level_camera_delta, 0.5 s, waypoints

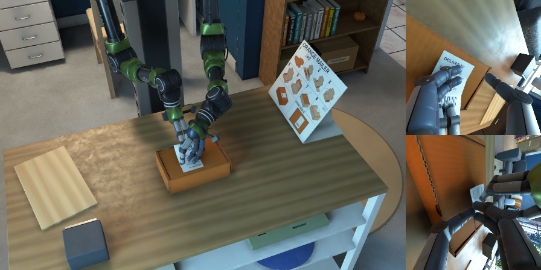R -88 1134 1120, 30 60 -74, 22 -80 -55, 0, tips 0 -5 144, 12 7 146, -12 7 146. L -74 1126 1037, -33 85 -41, -53 -53 -66, 40, tips 0 29 146, 12 -28 147, -12 -28 147. Base. Camera 1241, -1 70 72, 100 2 0

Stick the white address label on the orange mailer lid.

R500501501503500501501t500511495i500487494m500487494 L499523501500500500500t500500500i500500500m500500500
